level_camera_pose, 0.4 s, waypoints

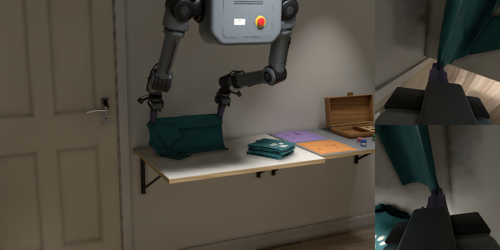R 183 536 2742, -14 93 35, -35 -37 86, 4. L -189 536 2593, -14 93 34, 35 37 -86, 4. Base. Camera 726, 0 21 98, 100 1 0
R546634935486593535465463586004 L453634898486593534535537414004 B500500500

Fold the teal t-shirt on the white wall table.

R544639939484591538466459584003 L451639902485591538534541416001
